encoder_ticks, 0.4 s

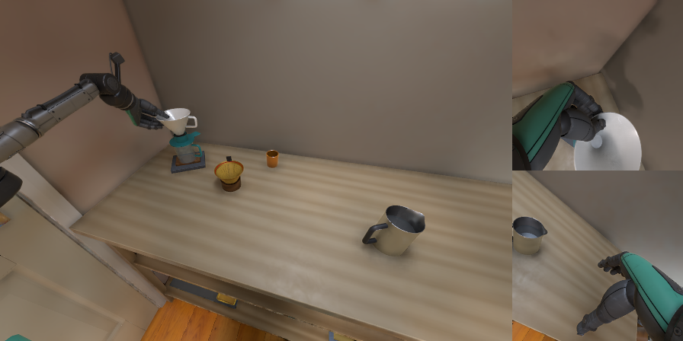R joints 54 132 -46 129 112 -43 8, 364 -432 232, 0 0 -100, 100 0 0, 96, tips 15 -12 123, 21 106 124, 4 106 125, -13 107 122, -28 104 102. L joints 89 63 -71 57 80 -57 94, 682 530 203, 63 -52 -58, -24 -84 49, 0, tips 15 -41 124, 20 -53 126, 4 -53 124, -12 -48 121, -27 -50 110. Torso joints 237. Base. Head 15 33. Camera 144 24 479, 73 23 -64, 26 -96 -4
2660,3546,1530,3513,3321,1562,2142,96,15,-12,123,21,106,124,4,106,125,-13,107,122,-28,104,102,3060,2765,1244,2691,2961,1400,3117,0,15,-41,124,20,-53,126,4,-53,124,-12,-48,121,-27,-50,110,237,0,0,2048,2224,2418

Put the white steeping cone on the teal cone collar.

2659,3546,1531,3513,3320,1562,2142,96,15,-12,123,21,106,124,4,106,125,-13,107,122,-28,104,102,3053,2766,1245,2693,2963,1405,3118,0,19,-69,109,19,-34,116,5,-46,121,-11,-43,119,-28,-51,110,237,0,0,2048,2224,2418
